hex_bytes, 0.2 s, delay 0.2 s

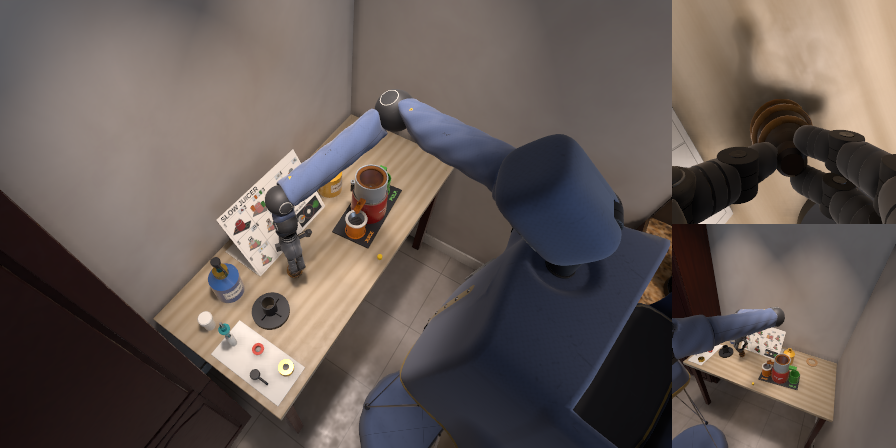R -165 1310 710, 0 100 -1, 45 -1 -89, 8, tips 0 -15 176, 15 16 178, -15 16 178. Base. Camera 1418, 0 83 56, 100 0 0

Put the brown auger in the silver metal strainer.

9AC76F6267FC80B791FFF800800800800800800800800800800800800
